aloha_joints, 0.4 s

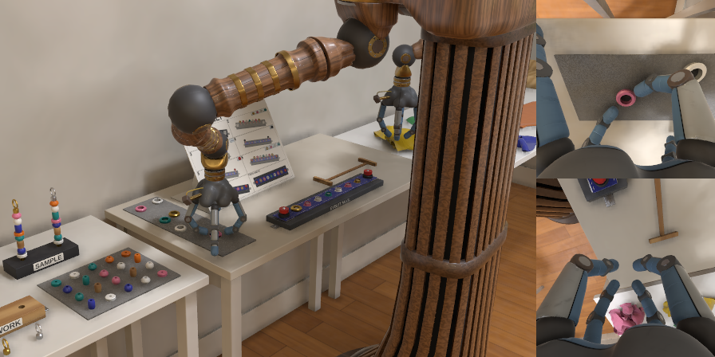R joints 107 90 -122 137 65 -68 103, 318 -496 146, 0 0 -100, 37 -93 0, 42, tips 0 -31 179, 31 1 179, 0 31 179, -31 0 179. L joints 65 78 -128 116 60 -63 -79, 492 317 10, 0 0 -100, 78 62 0, 46, tips 0 33 163, 146 0 157, 0 -33 163, -146 0 157. Torso joints 481. Base. Camera -726 1727 942, 55 -75 -38, -81 -59 1
[1.138, 1.360, -2.238, 2.020, 1.040, -1.095, -1.383, 0.23, 0.000, 0.033, 0.163, 0.146, 0.000, 0.157, 0.000, -0.033, 0.163, -0.146, 0.000, 0.157, 1.867, 1.573, -2.135, 2.390, 1.134, -1.195, 1.799, 0.21, 0.000, -0.031, 0.179, 0.031, 0.001, 0.179, 0.000, 0.031, 0.179, -0.031, 0.000, 0.179, 0.481, 0.000, 0.000, 0.000]

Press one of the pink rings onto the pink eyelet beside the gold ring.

[1.137, 1.352, -2.244, 2.011, 1.032, -1.090, -1.384, 0.17, 0.000, 0.026, 0.163, 0.145, 0.000, 0.158, 0.000, -0.025, 0.163, -0.146, 0.000, 0.157, 1.867, 1.573, -2.135, 2.390, 1.134, -1.195, 1.799, 0.21, 0.000, -0.030, 0.178, 0.031, 0.001, 0.179, 0.000, 0.031, 0.179, -0.030, 0.000, 0.179, 0.481, 0.000, 0.000, 0.000]
